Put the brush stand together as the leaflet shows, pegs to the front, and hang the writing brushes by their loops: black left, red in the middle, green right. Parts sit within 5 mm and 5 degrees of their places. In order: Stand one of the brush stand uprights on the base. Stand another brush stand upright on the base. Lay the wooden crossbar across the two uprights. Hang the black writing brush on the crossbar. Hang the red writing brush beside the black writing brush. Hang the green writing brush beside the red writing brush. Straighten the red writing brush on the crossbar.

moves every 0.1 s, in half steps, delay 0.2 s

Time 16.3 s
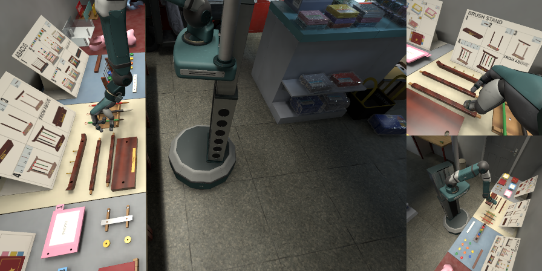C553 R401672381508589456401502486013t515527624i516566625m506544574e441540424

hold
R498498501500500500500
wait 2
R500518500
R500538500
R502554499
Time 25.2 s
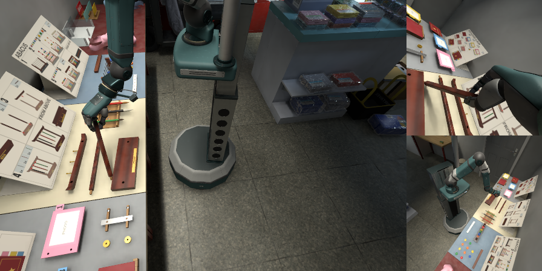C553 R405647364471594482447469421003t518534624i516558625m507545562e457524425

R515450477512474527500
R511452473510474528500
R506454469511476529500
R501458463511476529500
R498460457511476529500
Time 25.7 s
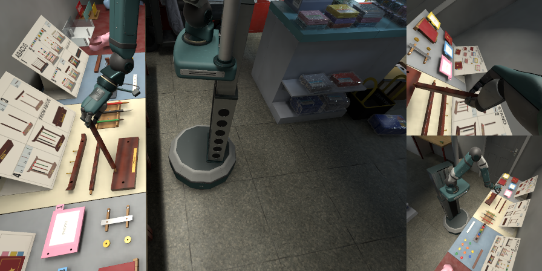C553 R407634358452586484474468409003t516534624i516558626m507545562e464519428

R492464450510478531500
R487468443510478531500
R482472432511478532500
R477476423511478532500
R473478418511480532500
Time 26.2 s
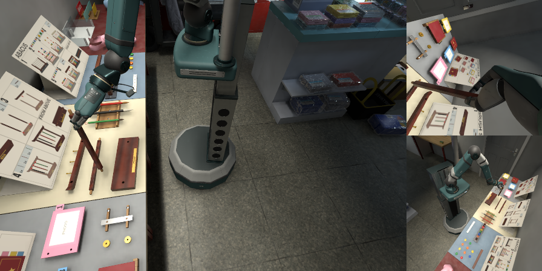C553 R404624345434572481501475403003t516534624i516558626m507545562e465520425

R472480414510480534500
R472482414508482532500
R475482417507482530500
R482486432508486525500
R487490451505490519500
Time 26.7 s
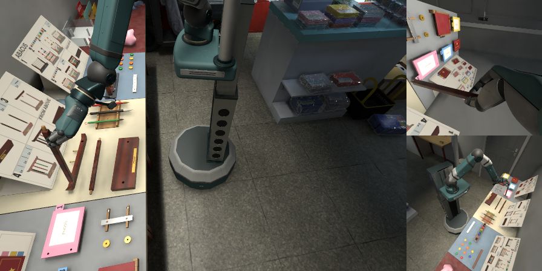C553 R396618324419553474523488403003t516534624i516558626m507545562e463528416

R495494475
R499496490
hold
hold
R500502513502502496500
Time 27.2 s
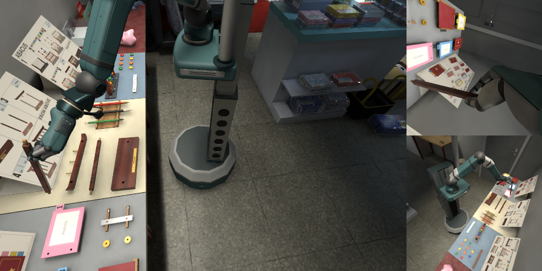C553 R393616315416545471530494405003t516534624i516558626m507545562e462532413

R499504524505504491500
R497504537509508482500
R497504544511510478500
R497506547511512475500
R497506544509512477500
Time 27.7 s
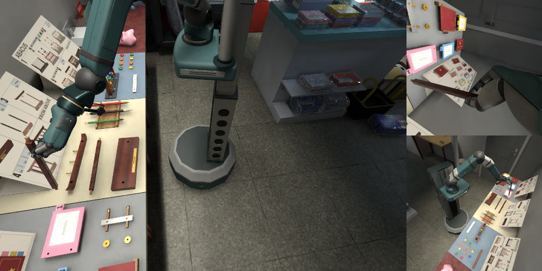C553 R393617320419553476526496403003t516534624i516558626m507545562e462528417

R497506537507510481500
R497504528507508486500
hold
hold
hold
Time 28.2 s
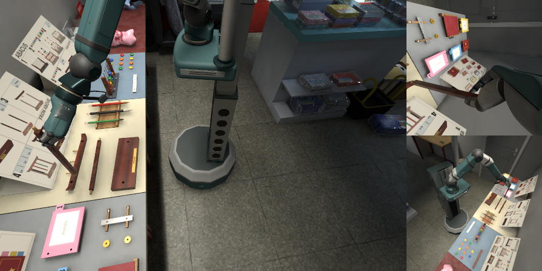C553 R393619330427567487517499401003t516534624i516558626m507545562e463525420

B499500500
B491500500
B477500500
B461500500
R508496501 B450500500
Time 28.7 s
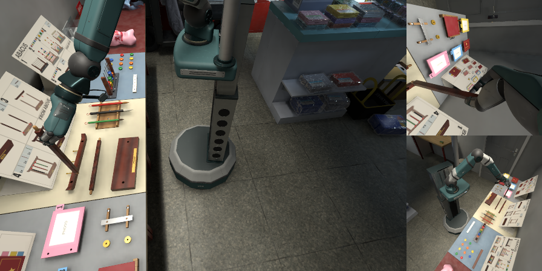C553 R395620330427568487517499401003t516534624i516558626m507545562e466525420

B444500500
B444500500
B450500500
B462500500
B478500500
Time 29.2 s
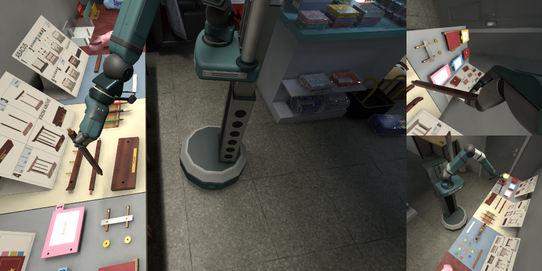C553 R422619329427567487517499401003t516534624i516558626m507545562e493525419

hold
hold
hold
R503498500
hold
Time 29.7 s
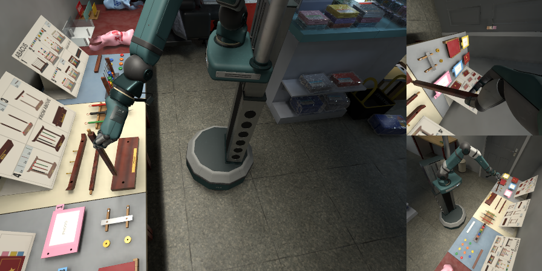C553 R429620329427567487517499401003t516534624i516558626m507545562e498525419

hold
hold
R500514500
R501530502
R501548502
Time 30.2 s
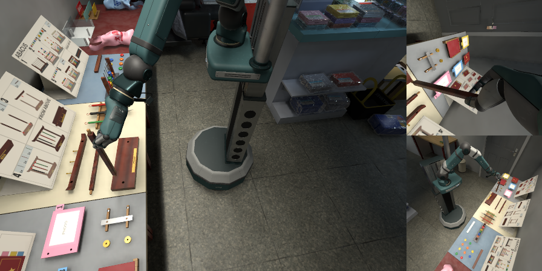C553 R429619329427567487517499401003t516534624i516558626m507545562e498525419

R500554500
R500546500
R500534500500500500500
R501520502
hold
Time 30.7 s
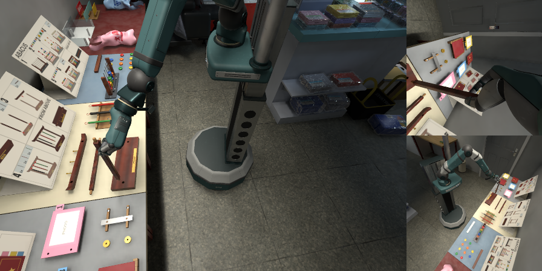C553 R429631329427567487517499401003t516534624i516558626m507545562e495531414

hold
hold
hold
R500500500500502497500
R500502500501502494500
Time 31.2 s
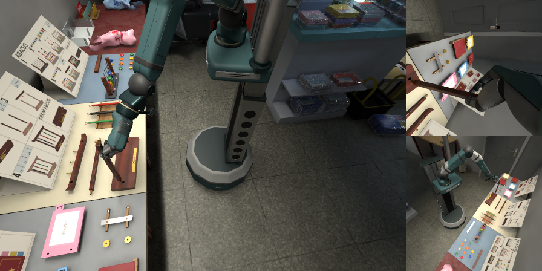C553 R429632329427567487517499401003t516534624i516558626m507545562e495531414

R497504500501504494500
R497506500
R499508498500502497500
R500510500500502497500
R500510500
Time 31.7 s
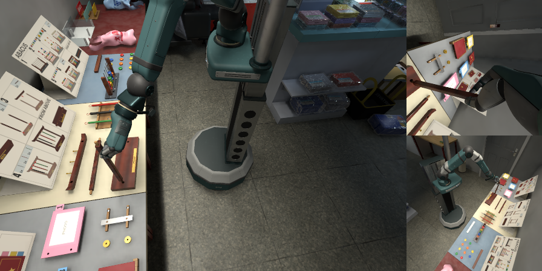C553 R429634328429570489515499401003t516534624i516558626m507545562e494532414

R500512500
R500516500
R499500498500500500500
R500498500
hold
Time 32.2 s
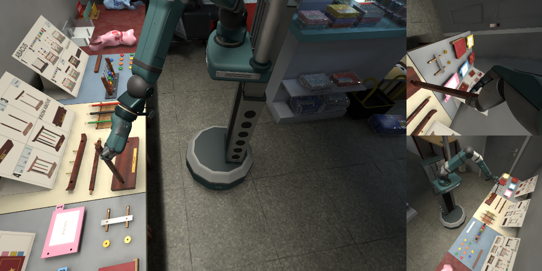C553 R429635328430570489514498401002t514535624i516559626m507545562e494533413

hold
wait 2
R501494502
R501488502
R501488502
hold
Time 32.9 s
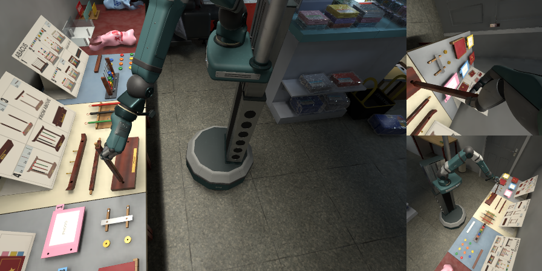C553 R429634328430571489514499401003t515534624i516559626m507545562e495532414

R498498501
hold
hold
hold
R500502500
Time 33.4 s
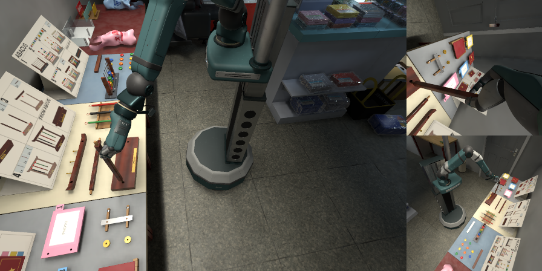C553 R429633328430570489514499401003t515534624i516559626m507545562e495531414

R501506502500502497500
R501510502
R501512502
R501512502
R501512502
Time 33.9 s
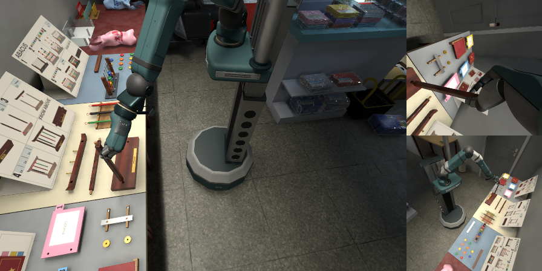C553 R429634329431571490513498401003t515534624i516559626m507545562e494532413

R500516500502500499500
R500500500500500500500
R500498500502500499500
hold
hold
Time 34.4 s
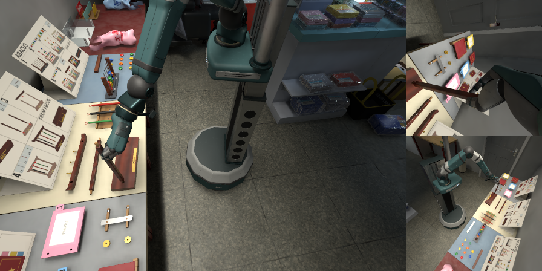C553 R429635329431571489513498401002t515535624i516558626m507545562e494532413

hold
hold
R501492502
R501486502
hold
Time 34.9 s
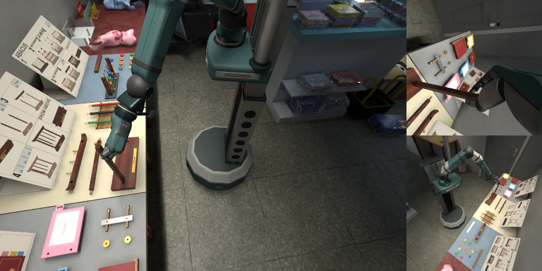C553 R429635328431572490513499401001t515535624i517558625m507545562e494532414

hold
hold
hold
R501502502498500501500
R501506502497500503500
R500512500497500503500
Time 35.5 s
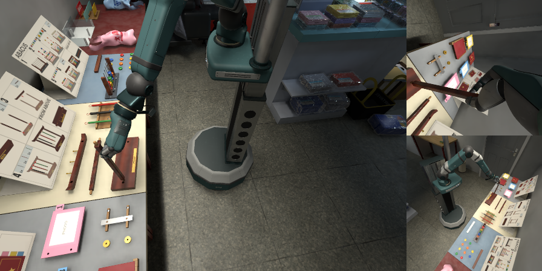C553 R429633329431572490513498401000t515536623i517557625m507545562e495532414

R500512500497500503500
R500512500
R500510500
R501514502
R501518502
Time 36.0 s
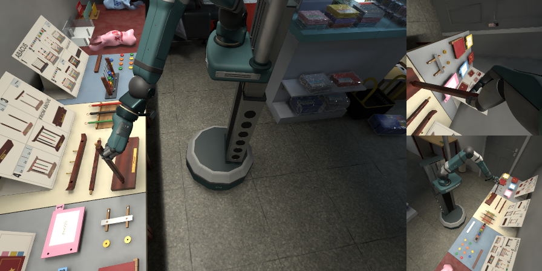C553 R429635328430570488514496401000t515536623i517557625m507545562e494533413

R498518501
R498516501
R500514500
hold
hold
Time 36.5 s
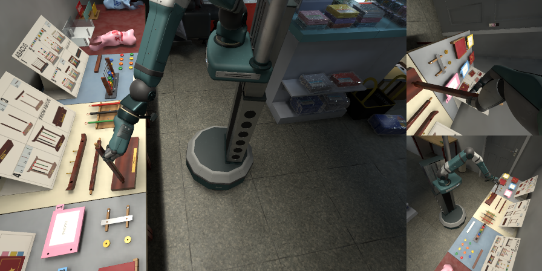C553 R429639329430570488513496401000t515536623i517557625m507545562e493535412

hold
R500494503
R500484503
R500476500
R500474500
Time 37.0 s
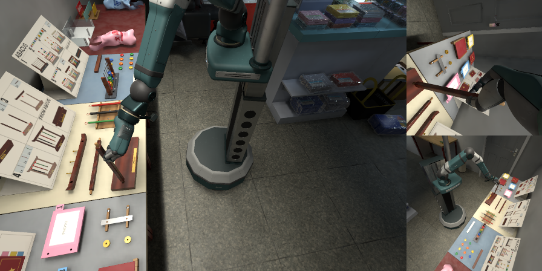C553 R429638329430570488513497401000t515537623i517556625m507545562e494534412

R500484500
hold
hold
hold
R501502502498500501500
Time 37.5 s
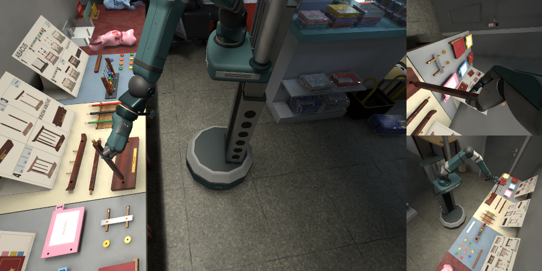C553 R429635328430570488513497401001t515535624i517558625m507545562e494532413

R501508502
R501512502498500501500
R500512503497500503500
R500512503
R501514502498500501500
R500512500
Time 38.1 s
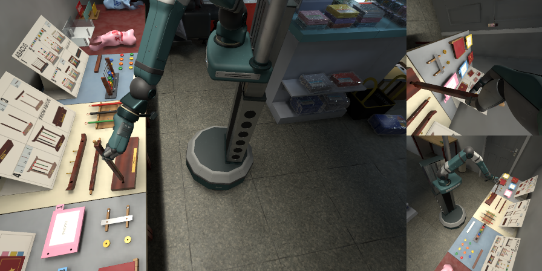C553 R429637329429569487514495401002t515535624i517558626m507545562e494534412

R500512500
R500510500
R500512500
R500512500
R501512502
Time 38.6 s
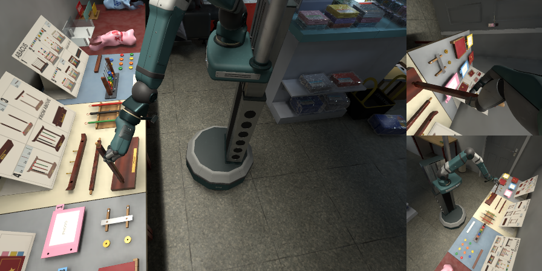C553 R429640329428569486514495401002t515534624i517558626m507545562e493536411

R501510502
R501510502
R500506500
hold
hold
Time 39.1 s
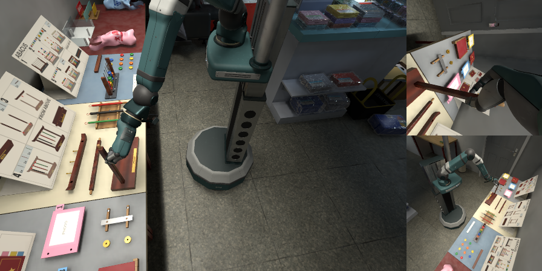C553 R429643329428568486514494401002t515535624i516558626m507545562e492537410

Rt500488500i498509500
Rt501483499
Rt503482499i499508500
R500500500t500492500i501507500
Rt499503501i504503500
Rt499507501i505501500
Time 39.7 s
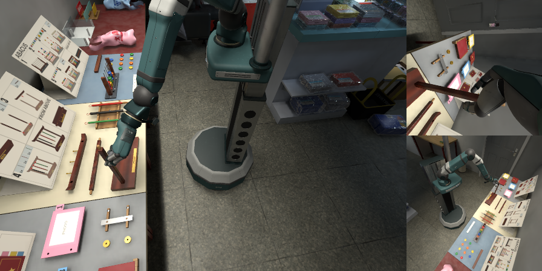C553 R429643329429569486514495401023t517518623i515567625m507545562e492538410

hold
hold
hold
R510490502500498500500i501500500
R519482505
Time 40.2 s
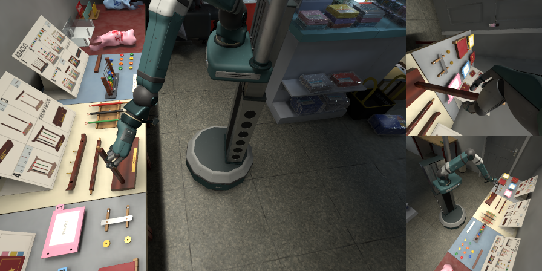C553 R429643329428569486514495401018t516524624i520569625m507545562e492538410

R526474507498496501500t499501500
R529470507
R526472507500496500500
R522478505
R513486503
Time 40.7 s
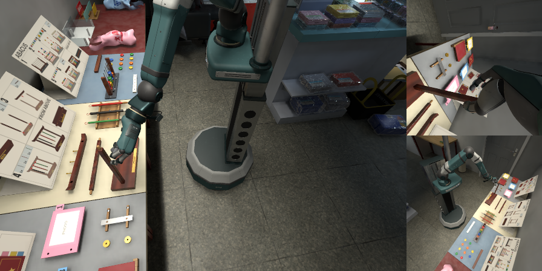C553 R435638330428568484516494401017t515525624i521569625m507545562e496532413

R506494501
hold
hold
R499504506498504494500t500502500i495500500m500498512
R499510511494510487500i494499500
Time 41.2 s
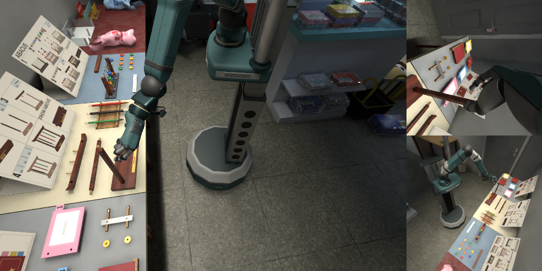C553 R437635330429568484517494402017t515525624i521569625m507545562e497530414

R498518517491516479500i495498500
R499522521488520476500t500503499i498497499
R499522524488522473500t501511498i501490498m500500498
R499522524487524472500t500502500i500496499m500501500
R499524524487524472500t501505499i501493498m500500498
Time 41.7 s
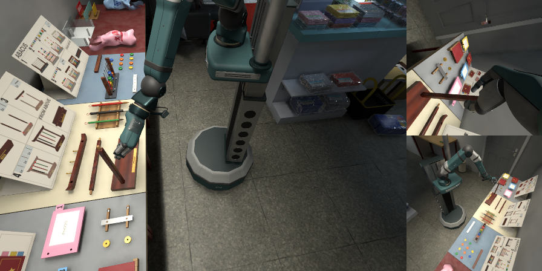C553 R438640335440579487501485401008t515531623i516564625m507543573e496530414

R499526524487524472500t499494501i499505501m500500502
R499524524485524473500
R498524525485526473500
R496524524485526473500
R497526521485526473500
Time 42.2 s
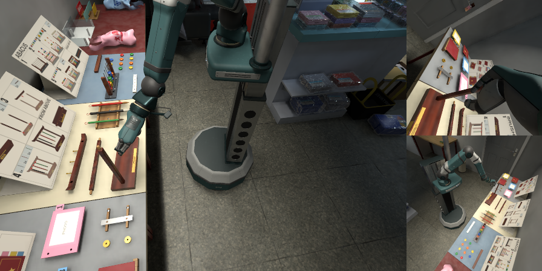C553 R438647341458590488475475406011t515528624i515566625m507543575e493532415

R496526517487524475500
R493524516487526475500
R490524513487526475500
R488526510487526475500
R485526504487526475500
